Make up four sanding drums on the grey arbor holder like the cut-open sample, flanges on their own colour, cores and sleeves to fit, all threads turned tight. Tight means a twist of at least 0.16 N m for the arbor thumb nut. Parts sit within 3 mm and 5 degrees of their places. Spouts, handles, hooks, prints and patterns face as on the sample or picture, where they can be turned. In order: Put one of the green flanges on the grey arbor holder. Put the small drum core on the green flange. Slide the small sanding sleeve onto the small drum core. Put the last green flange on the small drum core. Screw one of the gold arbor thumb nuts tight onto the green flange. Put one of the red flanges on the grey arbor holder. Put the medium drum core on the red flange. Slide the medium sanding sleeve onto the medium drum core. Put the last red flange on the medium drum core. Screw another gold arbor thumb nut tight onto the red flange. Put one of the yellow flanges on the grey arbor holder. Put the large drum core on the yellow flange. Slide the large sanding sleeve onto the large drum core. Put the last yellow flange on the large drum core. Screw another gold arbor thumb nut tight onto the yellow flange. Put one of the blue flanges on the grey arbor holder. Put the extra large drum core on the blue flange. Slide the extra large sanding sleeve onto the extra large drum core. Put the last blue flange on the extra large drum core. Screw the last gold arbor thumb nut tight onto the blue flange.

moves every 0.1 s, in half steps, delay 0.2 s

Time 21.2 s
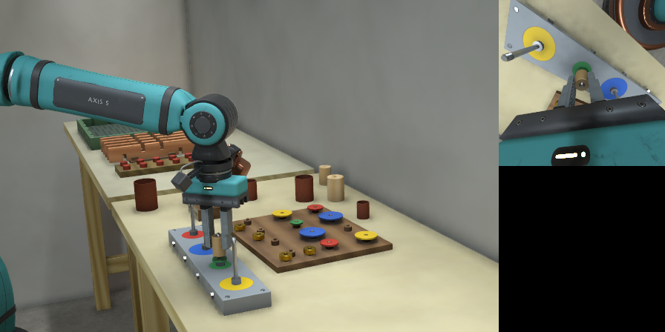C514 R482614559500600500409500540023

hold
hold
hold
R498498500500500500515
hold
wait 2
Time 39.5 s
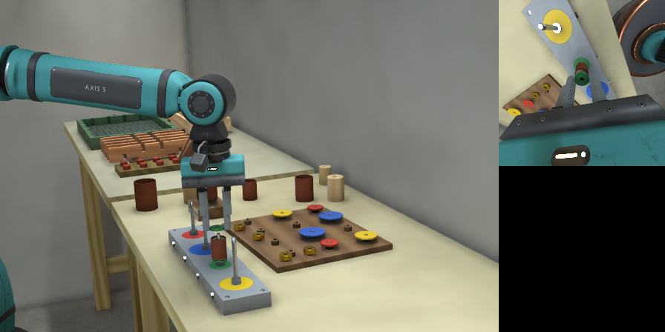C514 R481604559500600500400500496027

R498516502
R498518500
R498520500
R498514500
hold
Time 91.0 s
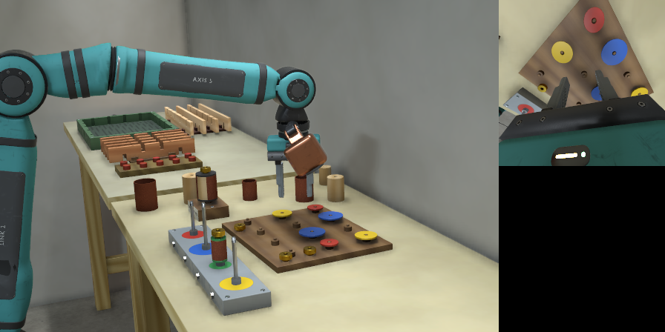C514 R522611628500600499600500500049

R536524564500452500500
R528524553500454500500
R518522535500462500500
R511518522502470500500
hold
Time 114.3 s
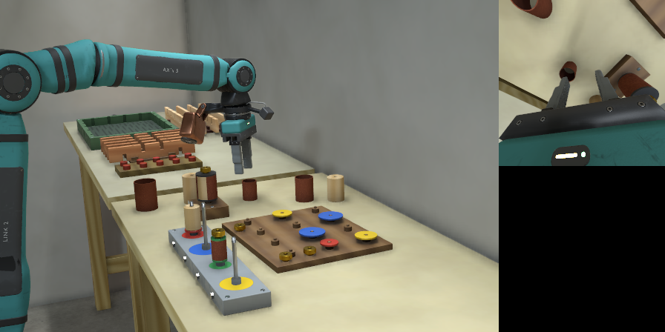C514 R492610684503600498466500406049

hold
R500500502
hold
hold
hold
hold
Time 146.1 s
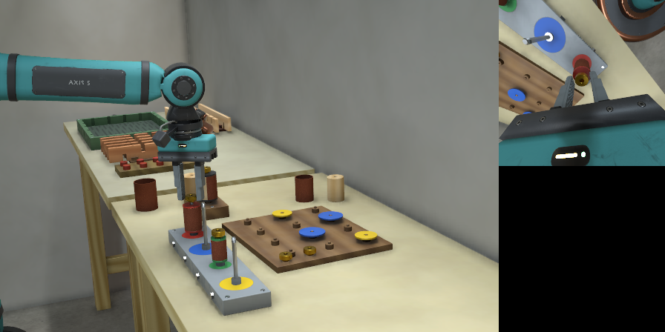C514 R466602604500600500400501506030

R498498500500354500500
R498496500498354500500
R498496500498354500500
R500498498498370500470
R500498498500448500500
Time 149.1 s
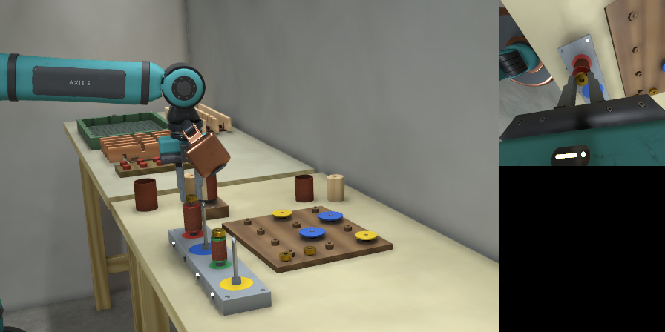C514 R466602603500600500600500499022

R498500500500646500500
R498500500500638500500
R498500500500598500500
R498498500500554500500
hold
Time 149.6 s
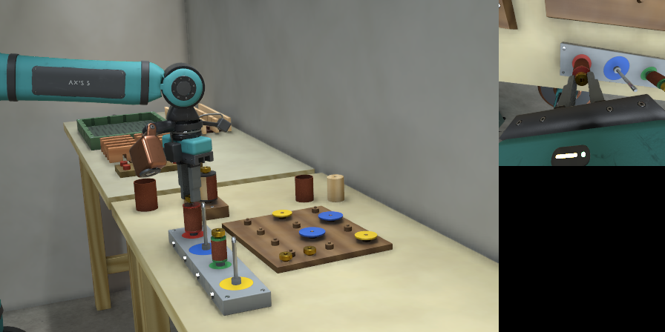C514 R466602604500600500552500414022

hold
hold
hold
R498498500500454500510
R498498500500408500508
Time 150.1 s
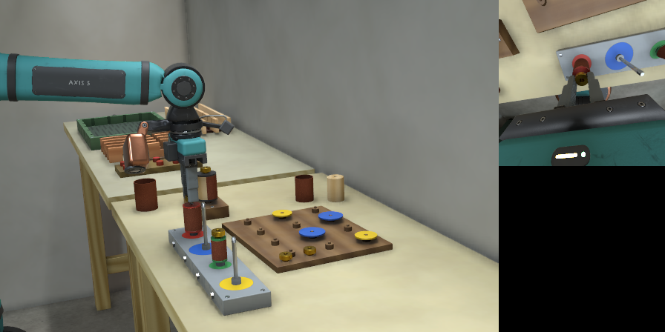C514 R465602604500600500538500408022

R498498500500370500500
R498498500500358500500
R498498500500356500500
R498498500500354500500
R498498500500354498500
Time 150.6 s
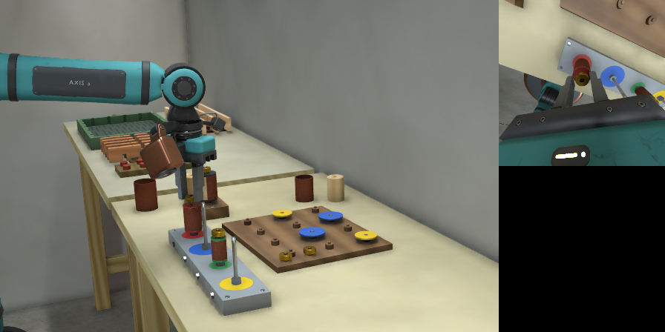C514 R466602604500600500593500465030

R498498500500354498500
R498498498500354498500
R498498498500356500500
R500498498500356500500
R500498500500356500500
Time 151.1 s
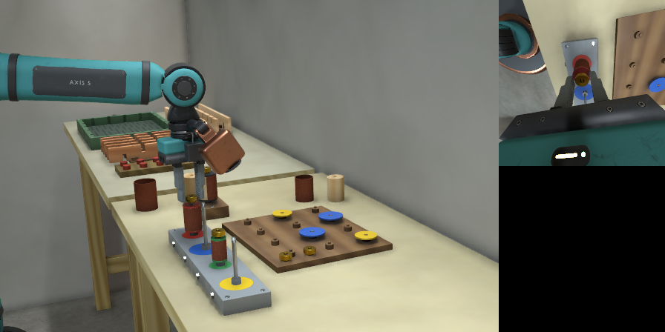C514 R465602604500600500577500563030

R498498500500354500500
R498498500502354500500
R498498498502354500500
R498498498502354500500
R498498498500354500500
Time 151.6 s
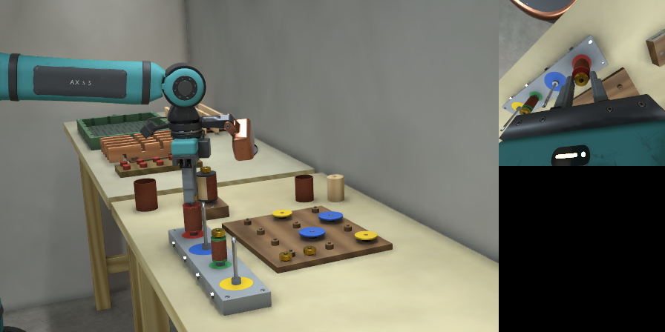C514 R466602604500600500484500599030

R498498500500356500500
R498498500500356500500
R498498500500356500500
R498498498500354500500
R500498498500354500500
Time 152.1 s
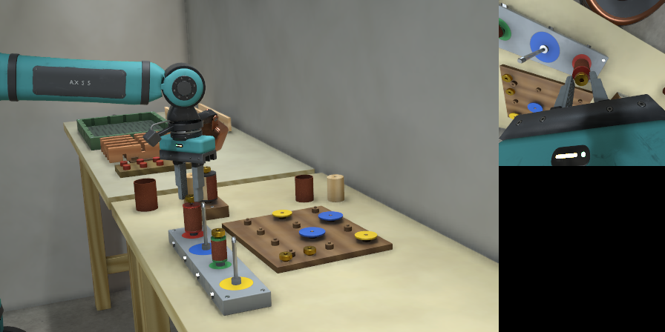C514 R466602604500600500407500536030

R500498498500354500500
R498498500500356500500
R498498500500356502500
R498498500498354500500
R498498500498354500500
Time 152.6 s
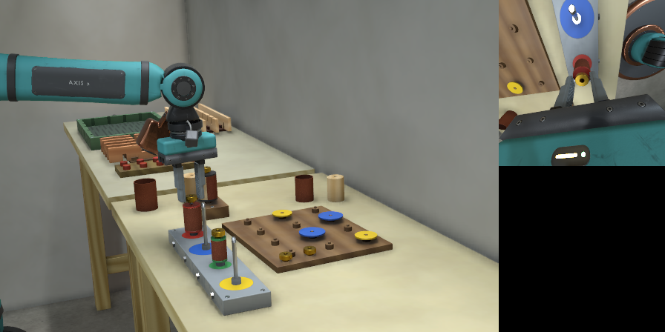C514 R466602604501600500422501438030

R498498500498370500470
R498498500500448500500
R498498498500536500500
R500498500500606500500
R498498500500636500500
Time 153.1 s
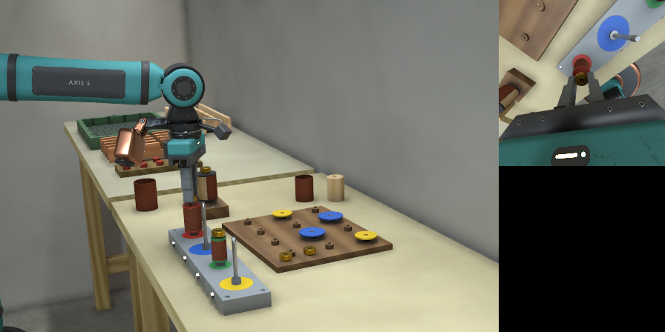C514 R465602604500600500474500404022

R498498500500644500500
R498498500502646500500
R498498500502646500500
R498498500502646500500
R498498500500646500500
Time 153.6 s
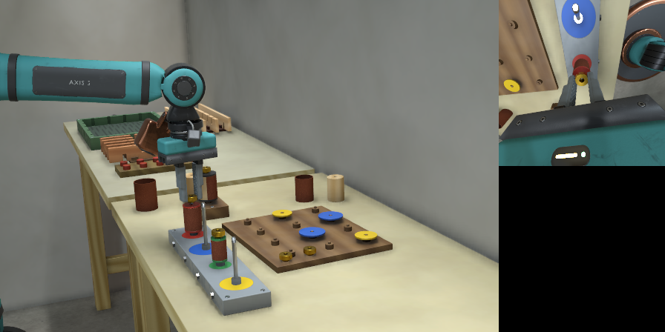C514 R466602604500600500405500470022

R498498500500646500500
R498498500502646500500
R498498500502646498500
R498498500500644498500
R498498500500644500500
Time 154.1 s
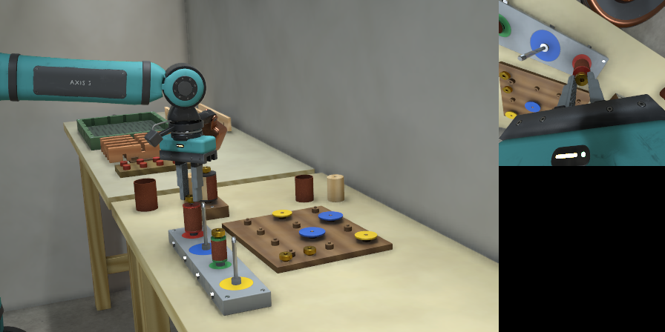C514 R466603604500600500427500568022

R498498500500644498500
R498498500500646498500
R498498500500646498500
R498498500500646498500
R498498500500646498500
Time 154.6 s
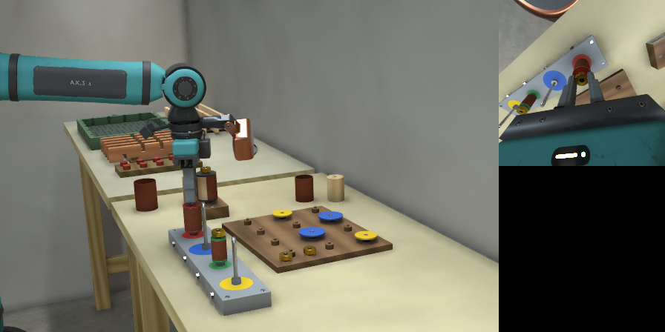C514 R466603604500600500522500598022

R498498500500646498500
R498498500500646500500
R498498500500644500500
R498498500500644500500
R498498500500644500500
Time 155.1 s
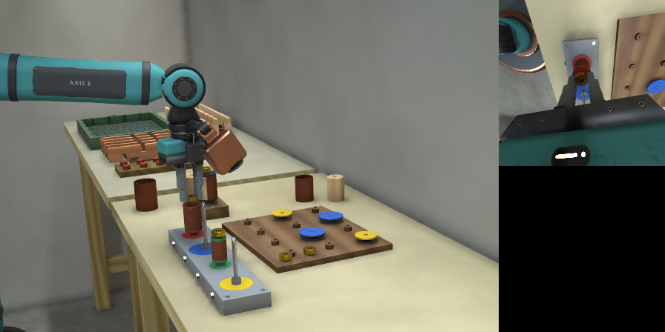C514 R466603603500600500595500530022

R498498500500646500500
R498498500500646500500
R498498500500646500500
R498498500500638500500
R498498500500598500500
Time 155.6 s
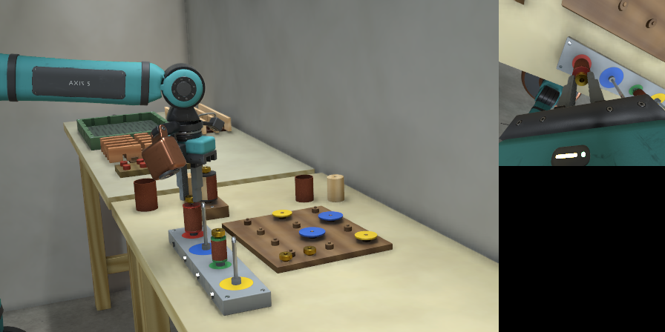C514 R466603603500600500574500433022

R498498500500554500500
hold
hold
hold
hold
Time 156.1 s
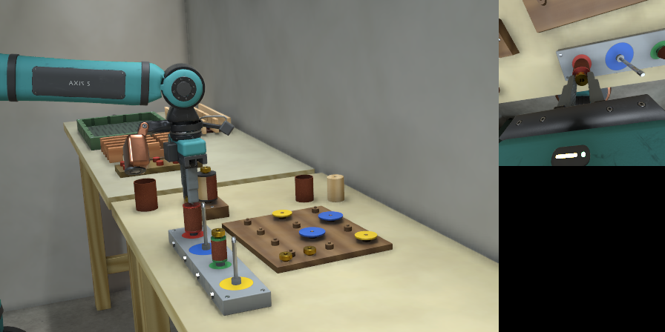C514 R465603604500600500538500408022

R498498500500454500510
R498498500500408500509
R498498500500370500500
R498498500500358500500
R498498500500354500500
R498498500500354498500
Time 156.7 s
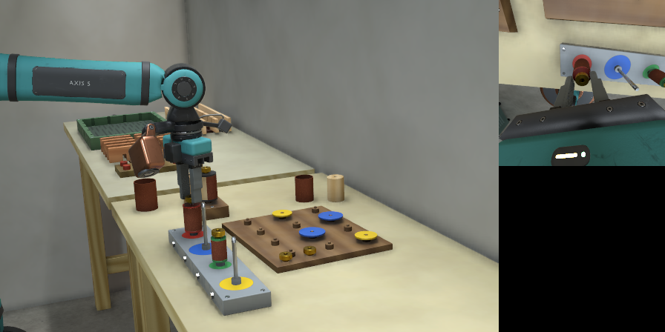C514 R466603604500600500578500437031

R500498500500354498500
R498498498500356498500
R498498498500356498500
R498498498500356500500
R498498500500354500500
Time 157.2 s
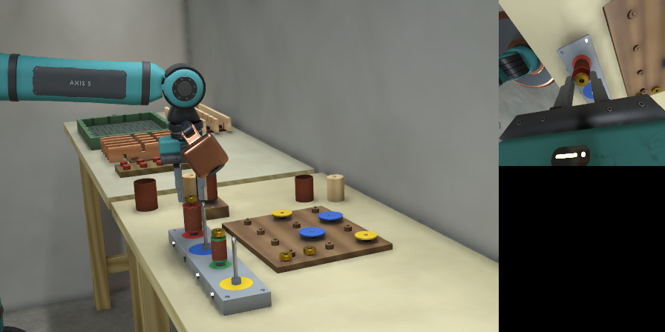C514 R466603604500600500593500536031

R498498500500354500500
R498498500500354498500
R498498498500354498500
R498498498500354500500
R498498498500356500500
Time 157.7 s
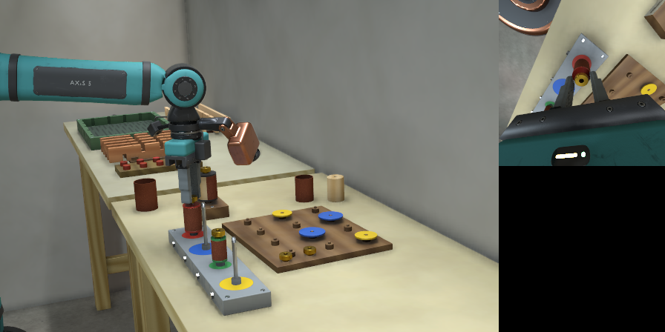C514 R466603604500600500515500599031

R500498500500356502500
R500498500500356500500
R498498500500354500500
R498498498500354500500
R498498498500354502500
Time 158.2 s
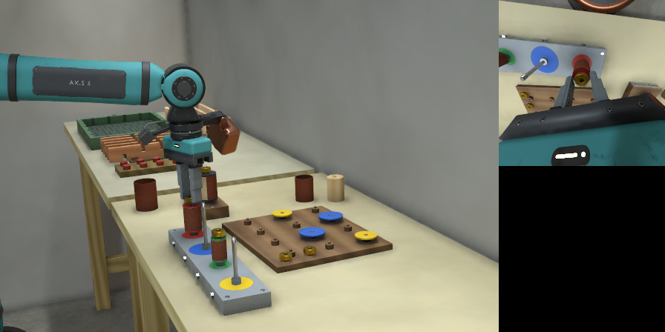C514 R466603604500600499422501563031

R498498498500354502500
R498498500500356502500
R498498500500356500500
R498498500500356500500
R498498500500354500500
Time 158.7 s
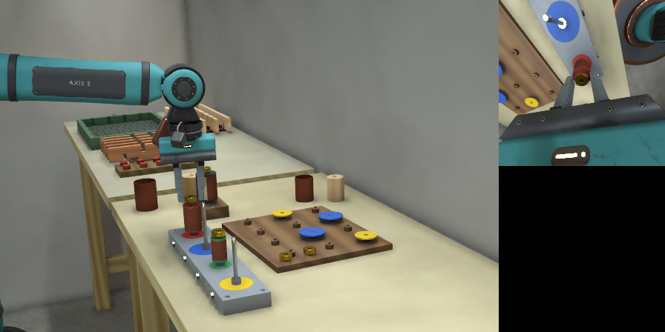C514 R465603604500600500407500465031

R498498500498354500500
R500498500498370500469
R500498500500448500500
R498498498500536500500
R500498500500606500500
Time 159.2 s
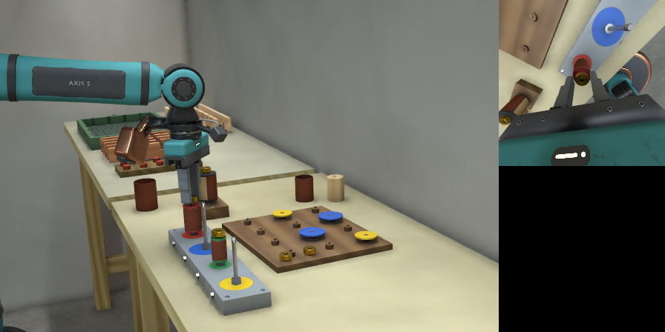C514 R465603604500600500479500402022

R500498500500636500500
R500498500500646500500
R498498500500648500500
R498498500500646500500
R498498500500646500500
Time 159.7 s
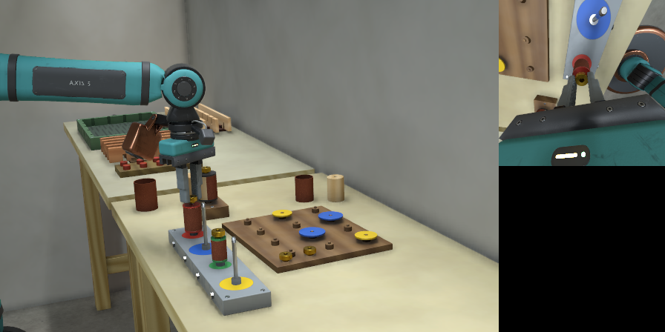C514 R466603604500600500418500442022

R498498500500646500500
R498498498502646500500
R498498498502644500500
R498498498500644500500
R498498500500644500500
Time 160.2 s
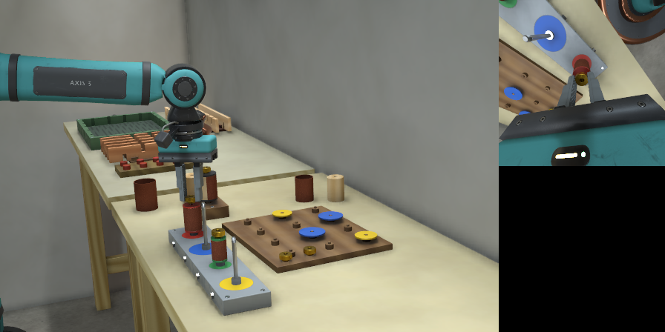C514 R466603604500600500409500542022

R498498500500646500500
R498498500500646498500
R498498500500646498500
R498498500500646498500
R498498500500646500500
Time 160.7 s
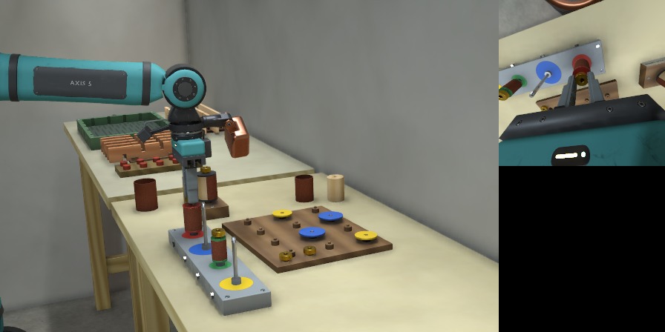C514 R466603604500600500491500600022

R498498500500646500500
R498498500500644500500
R498498500500644500500
R498498500500644500500
R498498500500646500500
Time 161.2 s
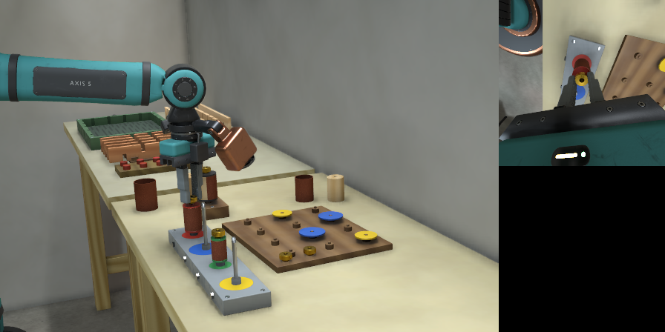C514 R466603603500600500581500558022

R498498500500646500500
R498498500500646500500
R498498502500646500500
R498498502500646500500
R498498502500638500500
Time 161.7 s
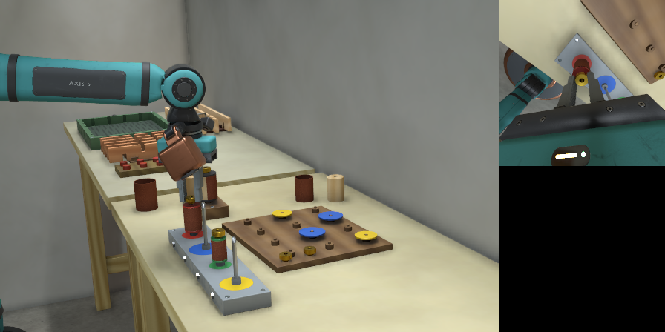C514 R466603603500600500591500459022

R498498500500598500500
R498498500500554500500
hold
hold
hold
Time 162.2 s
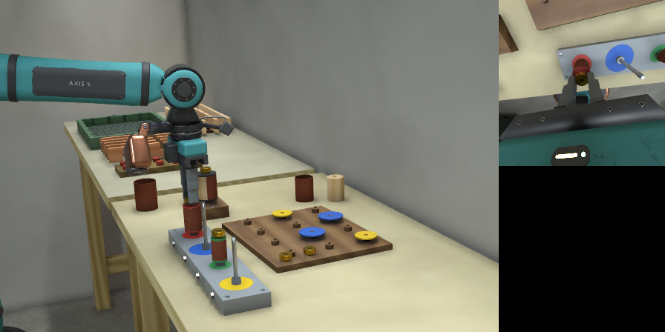C514 R465603604500600500539500408022

hold
R498498500500454500510
R498498500500406500508
R500498500500370500500
R500498500500358500500
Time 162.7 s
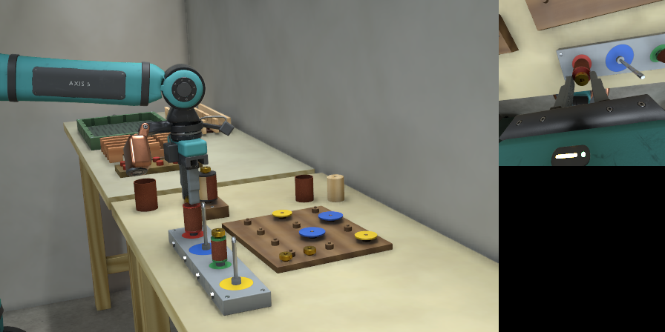C514 R465603604500600500556500417030

R498498500500356498500
R498498500500354498500
R498498500500354498500
R498498498500354500500
R498498498500354500500
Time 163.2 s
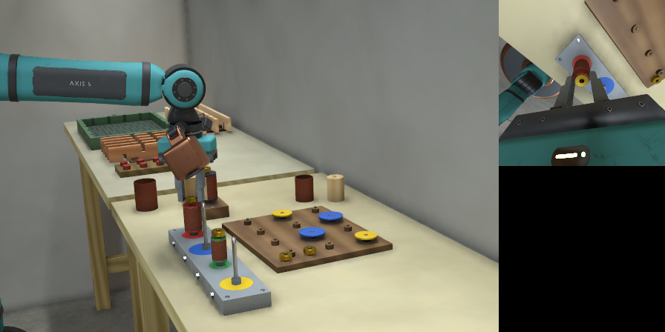C514 R466603604500600500600500506030

R498498498500356500500
R498498500500356498500
R498498500500356498500
R498498500500354498500
R498498498500354500500
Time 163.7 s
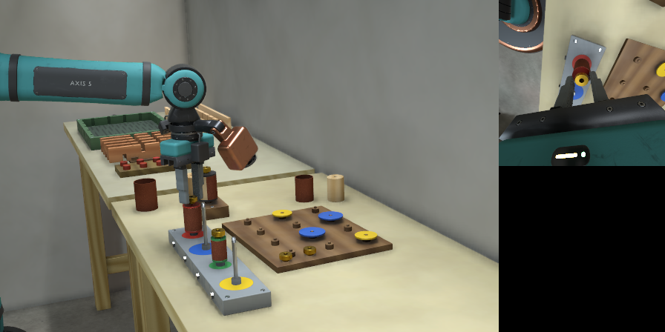C514 R466603604500600500545500589030

R498498498500354500500
R498498498500354500500
R498498500500354500500
R498498500500356502500
R498498500500356502500
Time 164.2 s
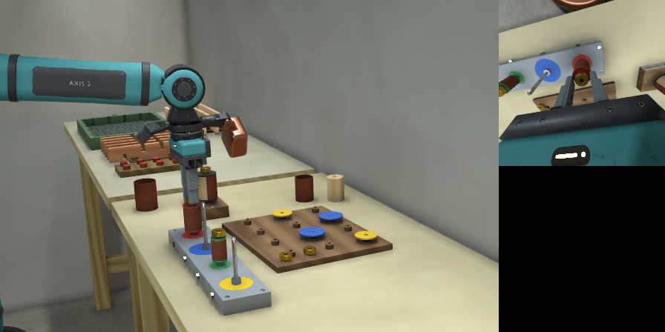C514 R466603604501600499445501584030

R498498498500356502500
R498498498500354500500
R498498498500354500500
R500498500500354500500
R500498500500354502500
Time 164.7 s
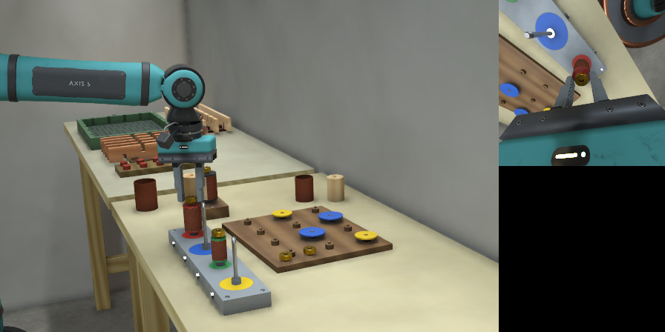C514 R465603604500600500400500495030

R500498500500356502500
R498498500500356500500
R498498500500356500500
R498498500500370500470
R498498498498446500500
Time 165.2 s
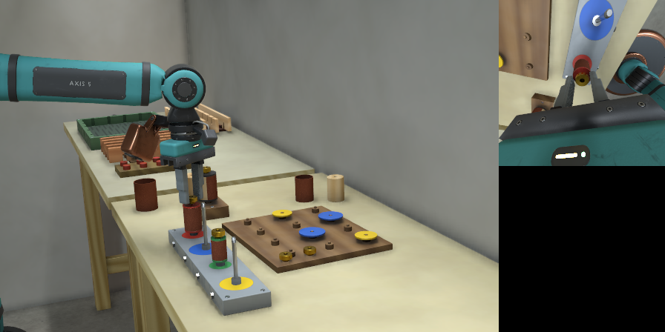C514 R466603604500600500454501411030

R498498498498536500500
R498498500500606500500
R498498500500636500500
R498498500500644500500
R498498500500646500500
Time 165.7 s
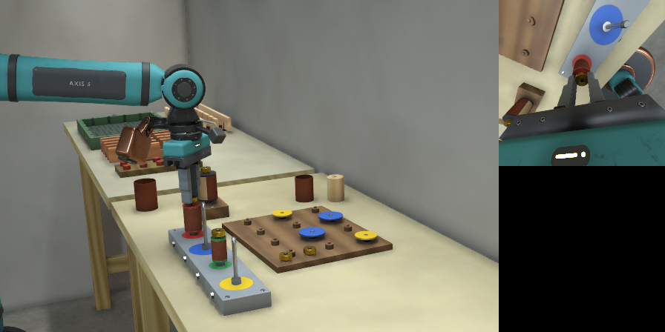C514 R466603604500600500440500420022

R498498500500646500500
R498498500500646500500
R498498500500646500500
R498498500500644500500
R498498500500644500500
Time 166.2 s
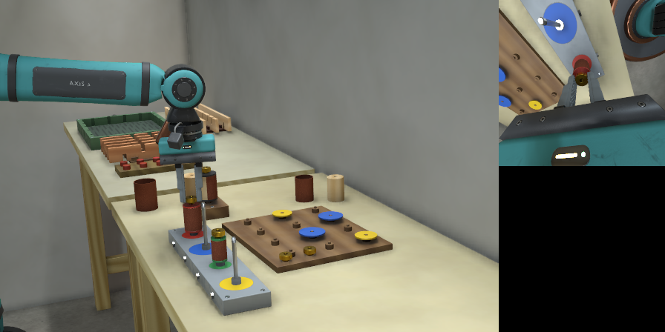C514 R466603604500600500401500512022

R498498500500644500500
R498498500500646500500
R498498500500646500500
R498498500500646500500
R498498500500646500500
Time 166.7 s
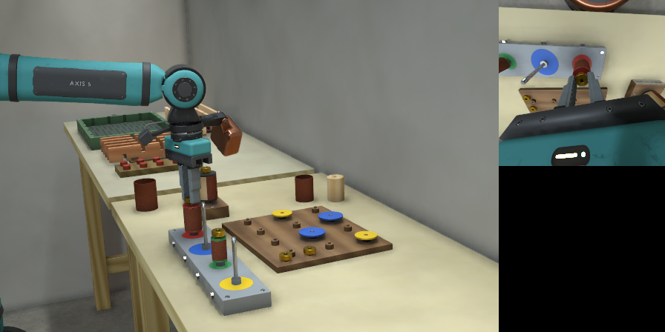C514 R466603604500600500460500592022

R498498500500646498500
R498498500500646498500
R498498500500644498500
R498498500500644500500
R498498500500644498500
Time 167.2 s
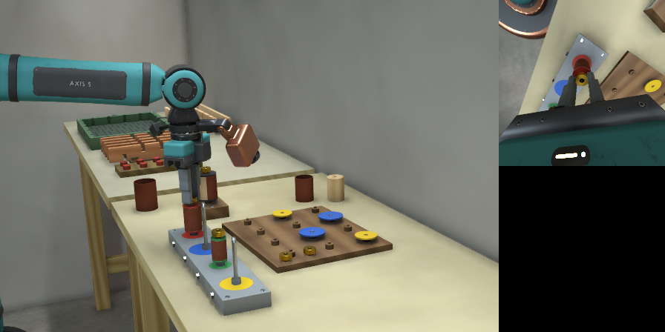C514 R466603604500600500560500580022

R498498500500646498500
R498498500500646498500
R498498500500646498500
R498498500500646498500
R498498500500646498500
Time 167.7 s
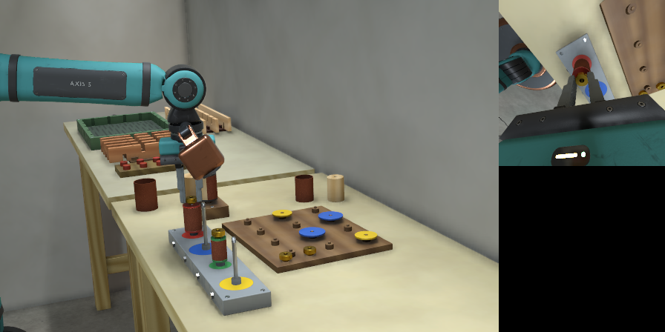C514 R466603604500600500599500489022

R498498500500646498500
R498498500500638500500
R498498500500598500500
R498498500500554500500
hold
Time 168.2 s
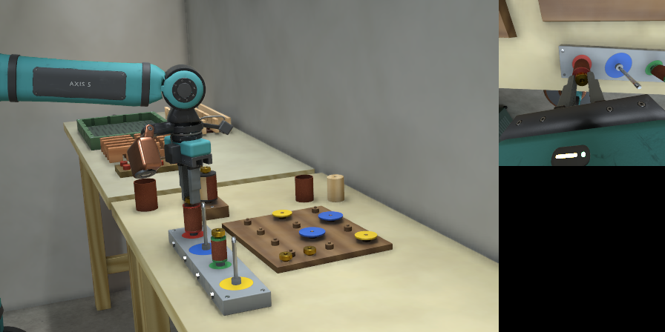C514 R466603604500600500546500411022

hold
hold
hold
R498498500500454500510
R498498500500406500508
R498498500500370498500
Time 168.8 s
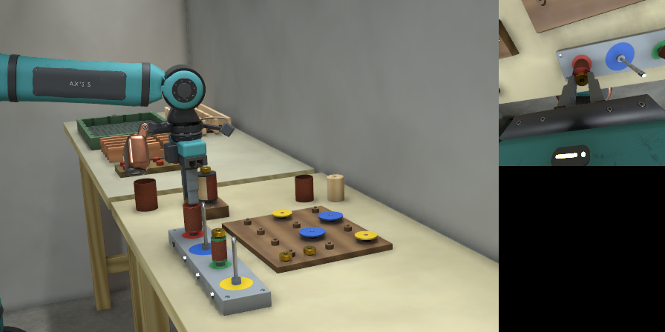C514 R466603604500600500539500408024

R498498500500358498500
R498498500500356498500
R498498498498354500500
R498498498498354500500
R498498498500354498500
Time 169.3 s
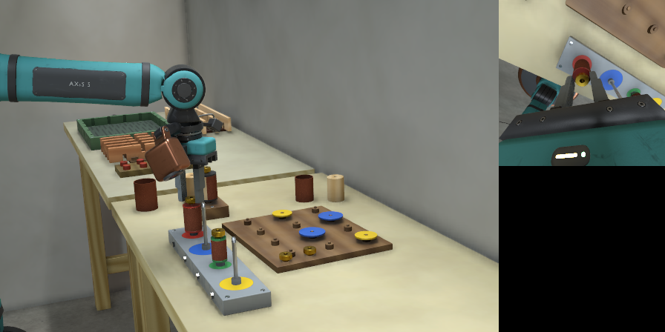C514 R466603604500600500597500474030

R498498500500354498500
R498498500500356498500
R498498500500356500500
R498498498500356500500
R498498498500354500500
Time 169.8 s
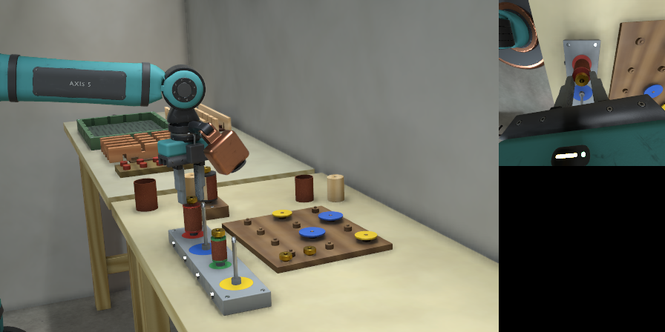C514 R466603604500600500571500571030

R498498498500354500500
R498498500500354500500
R500498500500354500500
R500498500500354500500
R498498498500356500500
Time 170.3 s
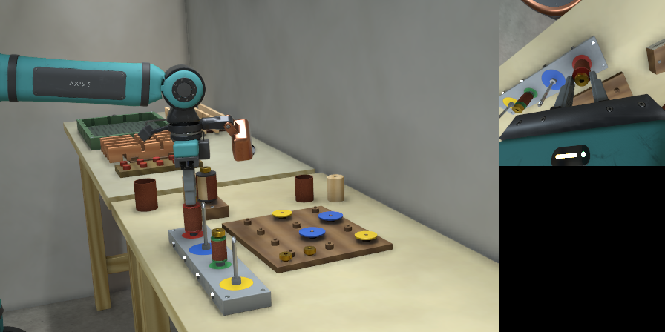C514 R466603604500600499474501597030

R498498498500356502500
R498498498500356502500
R498498500500354502500
R498498500500354500500
R498498500500354500500
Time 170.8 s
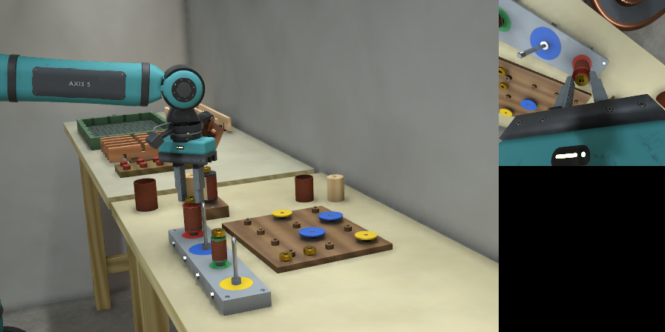C514 R466603604500600500404500526030

R498498500500354500500
R500498500500356500500
R498498500500356500500
R498498498498356500500
R498498498498370500470
